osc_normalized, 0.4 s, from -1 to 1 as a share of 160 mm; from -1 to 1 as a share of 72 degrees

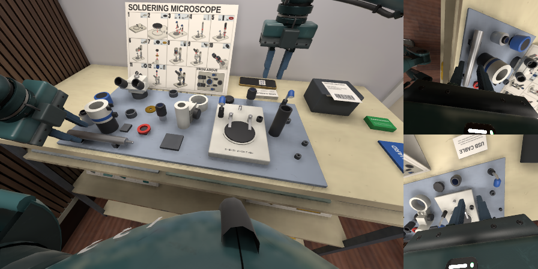R 568 -112 990, -1 0 -100, -2 -100 0, 28. L 318 355 923, 42 0 -91, 91 -1 42, 30. Base. Head 10 46. Camera 109 14 1185, 68 12 -72, 17 -99 0

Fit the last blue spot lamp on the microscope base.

[0.141, -0.330, -0.072, 0.003, -0.007, 0.000, 0.50, 0.000, 0.000, 0.000, 0.000, 0.000, 0.000, 0.46, 0.000, 0.000, 0.000, 0.000, 0.000]
